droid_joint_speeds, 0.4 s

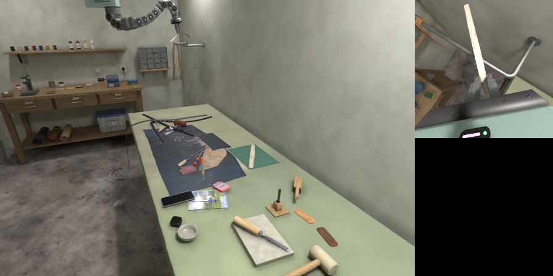R joints 49 33 -24 10 20 -40 -34, 777 -64 772, 25 19 -95, 70 -71 4, 19. Torso joints 589. Base. Camera 11 -2971 775, 32 86 -41, 93 -36 -1

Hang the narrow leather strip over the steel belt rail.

[0.02, -0.03, -0.14, 0.01, -0.25, 0.00, 0.53, 0.85, 0.000, 0.000, 0.000, 0.000]
